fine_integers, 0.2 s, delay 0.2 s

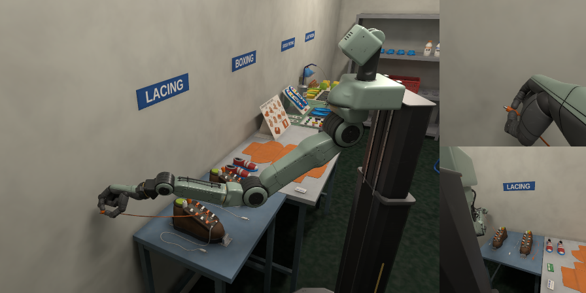R 972 126 282, 60 42 -68, 75 -59 30, 0, tips 23 44 129, 24 68 130, 8 54 75, -14 52 67. Base. Camera 508 1066 1002, 2 -90 -43, -100 -2 -1
97162,12628,28198,-24529,-13804,-12145,0,2315,4405,12896,2448,6777,13047,801,5384,7523,-1420,5206,6693,0,0,0

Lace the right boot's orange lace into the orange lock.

97530,12001,28343,-24639,-13753,-12211,0,2315,4953,12647,2601,5927,12447,799,5386,7515,-1421,5209,6685,16,0,0
